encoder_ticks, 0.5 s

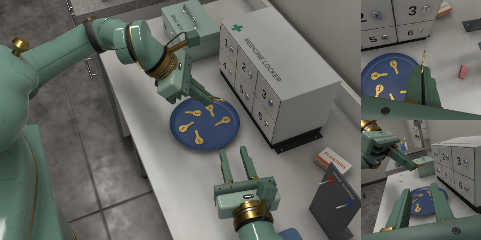R joints 75 52 -68 114 -39 24 -80, 524 -43 154, 23 97 -2, 97 -23 1, 30. L joints 86 38 -52 128 98 -116 -93, 532 108 163, 60 -30 -75, -45 -89 0, 2. Torso joints 210. Camera 299 -413 800, 19 60 -78, 93 -37 -5
2899,2645,1270,3344,1606,2317,1140,30,3028,2482,1459,3499,3165,733,985,2,210

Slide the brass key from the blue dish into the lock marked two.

3121,2543,943,3466,1846,1651,1289,30,3080,2456,1389,3372,3107,631,1192,0,209
